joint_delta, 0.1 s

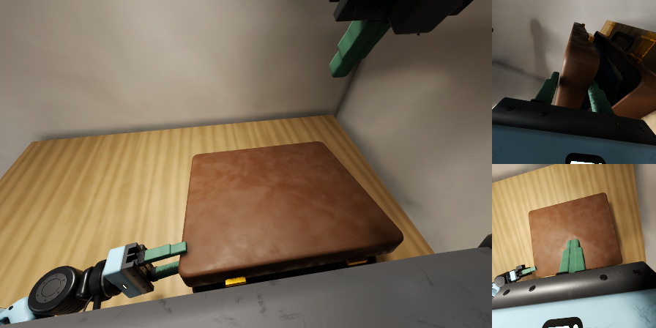R joints 152 42 -84 119 108 -99 -102, 392 -163 1258, 42 0 -91, 2 -100 0, 0. L joints 9 55 -26 132 128 -34 11, 286 100 940, 15 -99 -4, -21 0 -98, 53. Torso joints 448. Base. Head -8 50. Camera 166 -11 1358, 64 -9 -77, -14 -99 0

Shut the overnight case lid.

L473469510472501470429499 B500500500 E500500
